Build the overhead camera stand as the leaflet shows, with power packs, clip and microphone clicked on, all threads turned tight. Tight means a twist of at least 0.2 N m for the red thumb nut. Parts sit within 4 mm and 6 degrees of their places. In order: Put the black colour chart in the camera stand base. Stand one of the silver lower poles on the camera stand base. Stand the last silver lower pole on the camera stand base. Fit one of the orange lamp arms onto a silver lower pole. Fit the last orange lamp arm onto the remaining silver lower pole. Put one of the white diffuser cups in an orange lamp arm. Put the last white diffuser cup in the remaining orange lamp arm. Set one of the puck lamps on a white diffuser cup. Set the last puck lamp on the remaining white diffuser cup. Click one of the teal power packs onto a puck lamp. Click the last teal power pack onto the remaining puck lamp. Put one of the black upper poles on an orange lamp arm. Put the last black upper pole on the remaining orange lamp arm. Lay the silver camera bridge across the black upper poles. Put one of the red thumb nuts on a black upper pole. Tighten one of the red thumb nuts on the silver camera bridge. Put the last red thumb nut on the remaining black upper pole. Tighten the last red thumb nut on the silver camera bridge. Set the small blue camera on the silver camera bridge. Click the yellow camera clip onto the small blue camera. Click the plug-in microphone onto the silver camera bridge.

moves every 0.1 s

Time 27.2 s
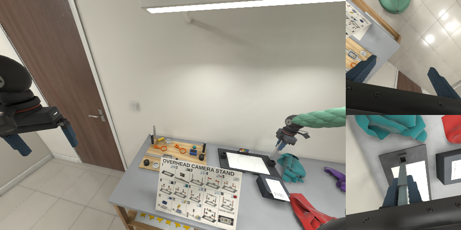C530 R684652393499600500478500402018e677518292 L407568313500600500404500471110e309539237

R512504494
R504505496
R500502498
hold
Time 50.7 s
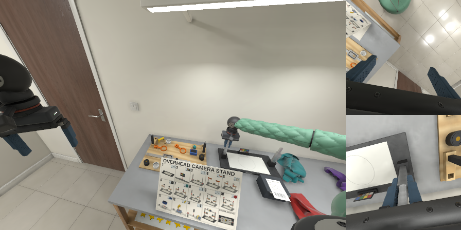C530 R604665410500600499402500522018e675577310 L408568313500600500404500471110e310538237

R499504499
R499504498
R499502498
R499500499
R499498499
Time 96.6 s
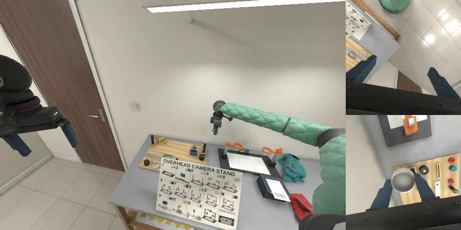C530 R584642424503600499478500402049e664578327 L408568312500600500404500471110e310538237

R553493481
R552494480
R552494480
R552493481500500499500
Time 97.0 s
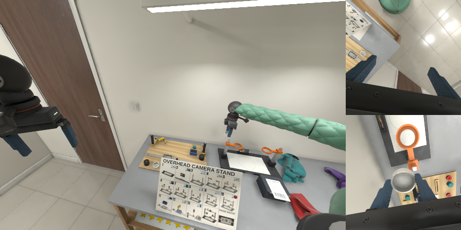C530 R607640417503600500478500403049e675571311 L408568312500600500404500471110e310538237

R551493481
R552493481
R552494481
R552495481
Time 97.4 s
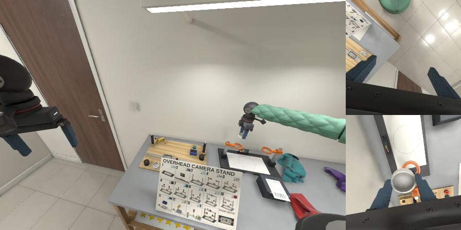C530 R629638409503600499478500402049e682563297 L407568313500600500404500471110e310539237

R551496481500500499500
R551498481
R548501482
R542504484e505494485
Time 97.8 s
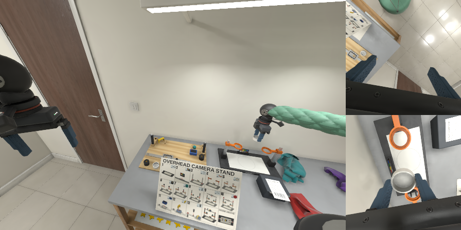C530 R650638403504600499478500402049e686555285 L407568313500600500404500471110e309539237

R537508486
R533511488
R527516489
R521521491
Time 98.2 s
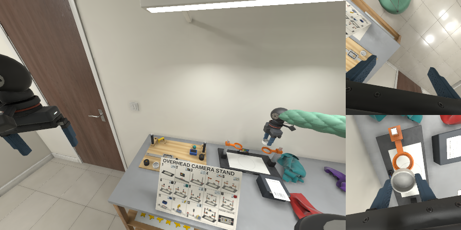C530 R664643398504600499478500402049e688552279 L407568313500600500404500471110e309539237

R513522494
R508521496
R503515497
R500509498
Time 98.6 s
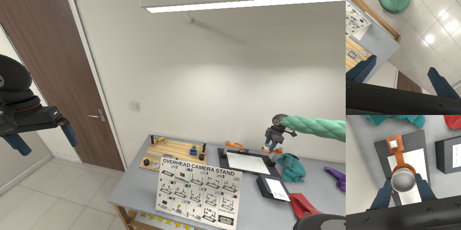C530 R669653396504600499478500402049e688552280 L407568313500600500404500471110e309539237

R499503498
hold
hold
hold
hold
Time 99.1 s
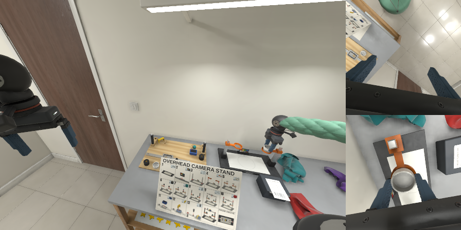C530 R669654396504600499478500402049e688552280 L407568313500600500404500471110e309539237

hold
R498498499
R497498499
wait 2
R499498498
hold
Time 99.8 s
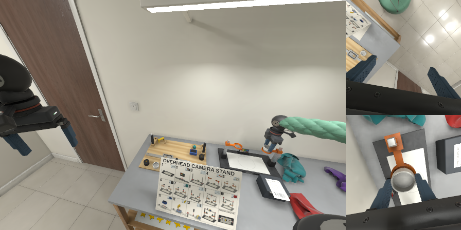C530 R668654396504600499478500402049e688552280 L407568313500600500404500471110e309539237

hold
R499500498
R499502498
R499502498
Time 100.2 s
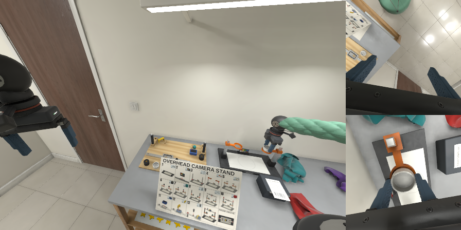C530 R668655396504600499478500402049e688553280 L407568313500600500404500471110e309539237

R500500499501500501500
R500500499
R500500498500500500500
R499500498
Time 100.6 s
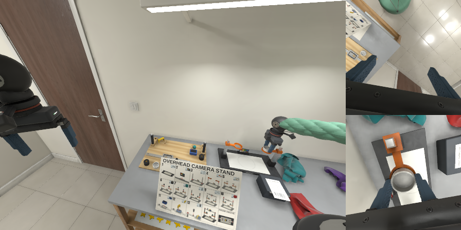C530 R668656396503600499478500402049e688553280 L407568313500600500404500471110e309539237

R499500499
R499502499
R499502499
R500501499
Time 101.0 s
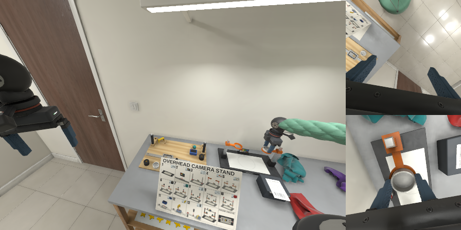C530 R668657396503600499478500402049e687553281 L407568313500600500404500471110e309539237

R500500499
hold
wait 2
R500499498500500500515
hold
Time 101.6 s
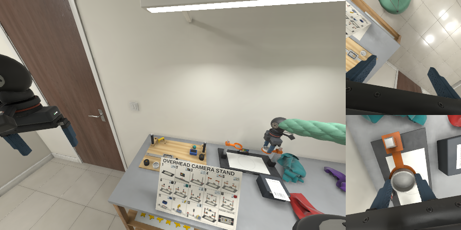C530 R668657396504600499478500402049e688553281 L407568313500600500404500471110e309539237

hold
R499498499
R499495499
R499489499
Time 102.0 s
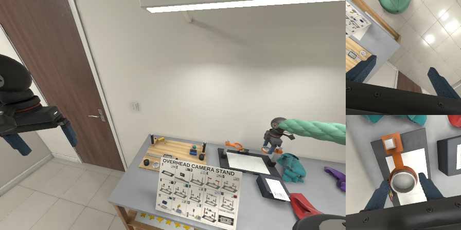C530 R668658396503600499478500402064e687553281 L407568313500600500404500471110e309539237

R498481499
R495472498
R491467498500500500511
R485468498500501500500
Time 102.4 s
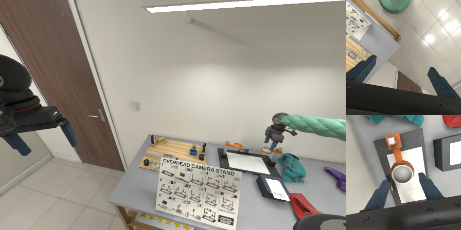C530 R666648396504600499478500402067e688551278 L407568313500600500404500471110e309539237

R479473498500502500500
R471478499500503500500
R464483499500503500500
R458488498500504500500
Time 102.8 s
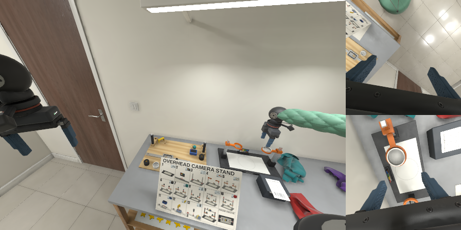C530 R655639396504600499474500403075e688551279 L407568313500600500404500471110e309539237

R455492497500506500500
R450496497501507500500
R447499497501508501500
R443502497500508501500
